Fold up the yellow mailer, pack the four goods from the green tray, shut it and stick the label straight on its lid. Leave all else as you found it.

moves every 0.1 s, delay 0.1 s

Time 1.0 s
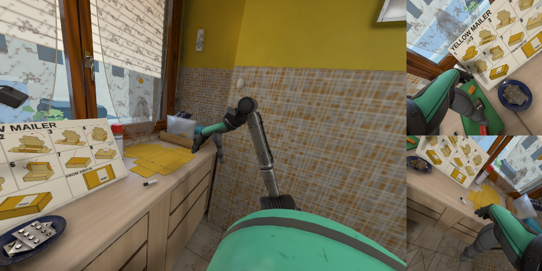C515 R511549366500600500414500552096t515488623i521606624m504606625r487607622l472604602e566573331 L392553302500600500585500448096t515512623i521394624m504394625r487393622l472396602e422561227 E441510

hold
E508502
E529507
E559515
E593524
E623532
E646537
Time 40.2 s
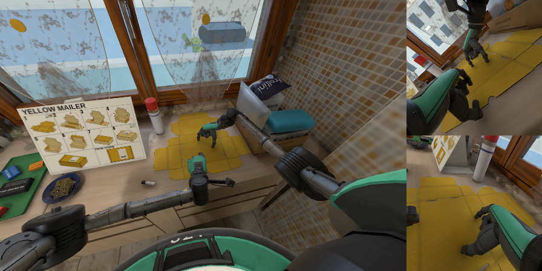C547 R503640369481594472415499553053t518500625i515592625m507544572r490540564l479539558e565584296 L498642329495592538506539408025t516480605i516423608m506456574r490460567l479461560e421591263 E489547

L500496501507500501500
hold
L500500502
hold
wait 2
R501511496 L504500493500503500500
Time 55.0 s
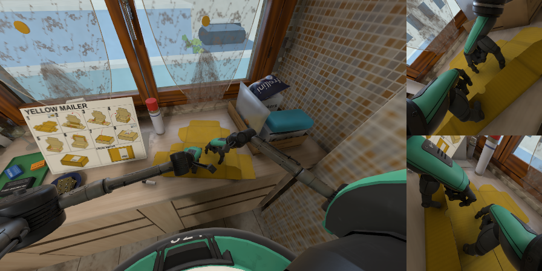C547 R512641346482597482430500571048t515505624i514593625m506544573r490541564l479539558e590591274 L493641335503600508474509404027t518482606i516423608m506456574r490460567l479461560e410580271 E489547

R499503506499500500500 L499503506499500500500t494500500
Lt493500500
hold
hold
R501503497 Lt500499500
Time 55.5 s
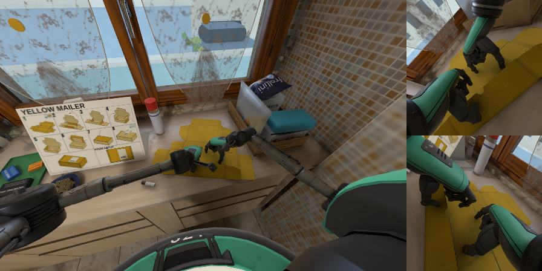C548 R512640346482597482430500571050t515503624i515592626m506544573r490541564l479539558e590591271 L494640334503600507474507404028t512483606i516423608m506456574r490460567l479461560e410579269 E489547

Lt501499500
Lt502500500
hold
R500506500 L500499498t503501500
R501512499 L499487493
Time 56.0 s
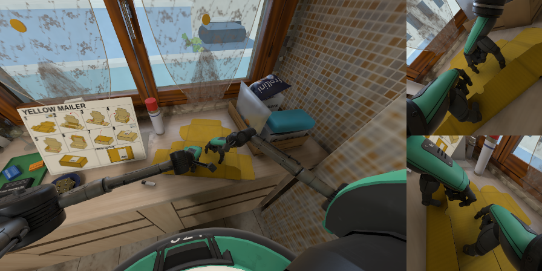C548 R512641346482597482430500571050t515503624i515591626m506544573r490541564l479539558e590591272 L494640334503600507474508404027t514482606i516423608m506456574r490460567l479461560e410579269 E489547

R501515498 L499476489t503501501
L498470488t502501500
L499475490e491491501
L499487496
L500497500t499500500
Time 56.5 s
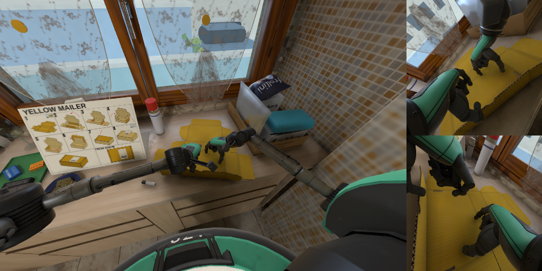C547 R512641347481597483430499571050t515502624i516590626m506544573r490541564l479539558e590591272 L493628330503600508474508404028t517483607i516423608m506456574r490460567l479461560e406576269 E489547

hold
R502515497
hold
hold
R501509497t500500501i500502500r500500501
R501502498t499495501i499507500l500500501
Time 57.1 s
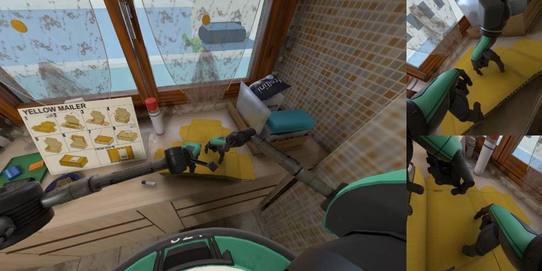C547 R512641347481597483429499571050t515502624i516590626m506544573r490541564l479539558e590591272 L493628329503600507474508404028t516483607i516423608m506456574r490460567l479461560e406576269 E489547

R501494498t500488500i500513499m500500501
R500488499t500486498i500514498r500500501
R500487500i500509498
hold
hold
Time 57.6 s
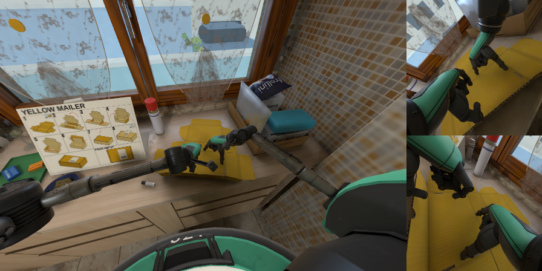C548 R512637345482597482430500571070t515489623i515605624m506544574r490541566l478539559e591590272 L493628329503600507474508404028t516483607i516423608m506456574r490460567l479461560e406576268 E489547

hold
hold
R499500501
R497500502 L497500501 B498500498
R493500503500499500500 L494500503500499500500 B496499495
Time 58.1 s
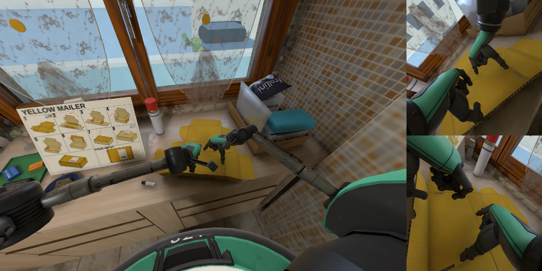C548 R512637345482597482430500571071t515488623i515605624m506544574r490541566l478539559e591590272 L493628329503600507474508404028t516483607i516423608m506456574r490460567l479461560e405576268 E489547

R490500505500498500500 L491500505500498500500 B494498492
R487499507500498500500 L489499506500497500500 B492497490
R484499511500497500500 L486499508500497500500 B489497487
R481500512500497500500 L483499509500497500500 B487497484
R479500512501496500500 L480500510500497500500 B486497482
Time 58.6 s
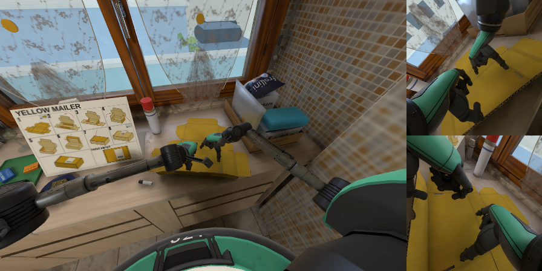C548 R506637349483597480427501568071t515488623i515605624m506544574r490541566l478539559e584591276 L487628332503600507478507403028t516483607i516423608m506456574r490460567l479461560e403575267 E489547

R477499513501496500500 L478500511501496500500 B485496481
R475499514501496500500 L478500511501496500500 B485496480
R474500514500497500500 L478500511500496500500 B484496480
R475500514500497500500 L478500511500496500500 B484496480
R475500513500496500500 L477500511500496500500e491492497 B484495480
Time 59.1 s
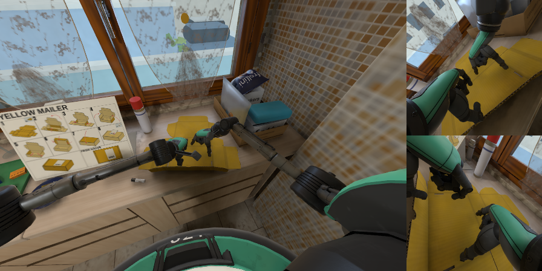C548 R494637356484597479422501563071t515488623i515605624m506544574r490541566l478539559e572590285 L476628338503600507484508402028t516483607i516423608m506456574r490460567l479461560e399573264 E489547

R477499511501496500500 L479499509500496500500 B485496481
R478500510501497500500 L480499509500496500500 B486496483
R481500509501497500500 L483500507500497500500 B488497485
R483499508 L485500506500498500500 B490497487
R487500506500498500500 L488500505500498500500 B492498490
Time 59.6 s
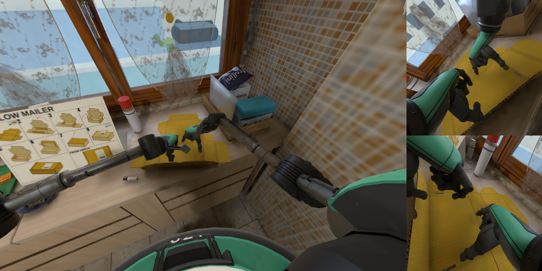C548 R483637362486597479419501558071t515488623i515605624m506544574r490541566l478539559e560587292 L466628343502600508490508401028t516483607i516423608m506456574r490460567l479461560e395570263 E489547

R491500504 L492500503 B494498493
R495500503 L496501502 B497499496
hold
hold
L500500500
